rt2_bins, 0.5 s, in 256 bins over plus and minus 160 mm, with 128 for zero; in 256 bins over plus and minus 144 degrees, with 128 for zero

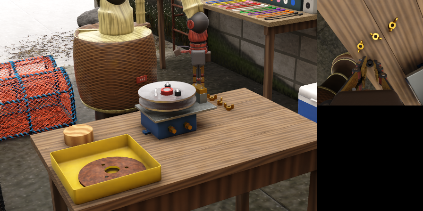R 553 11 46, 1 0 -100, 71 -70 1, 20. Base. Camera 1846 -1271 727, -71 59 -37, 65 76 -4

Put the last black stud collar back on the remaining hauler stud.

0 128 128 135 128 128 128 255 128 128 128
